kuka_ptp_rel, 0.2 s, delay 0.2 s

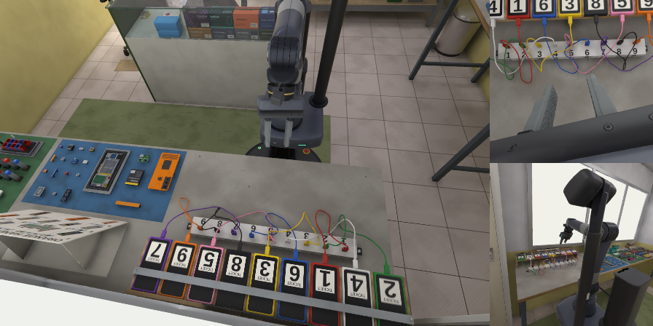R joints 2 -4 87 0 65 -15, 460 -11 337, 52 -2 -86, 19 -97 13, 41. Torso joints 463. Base. Camera 890 9 908, -52 -14 -84, -14 99 -8

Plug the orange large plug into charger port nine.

END
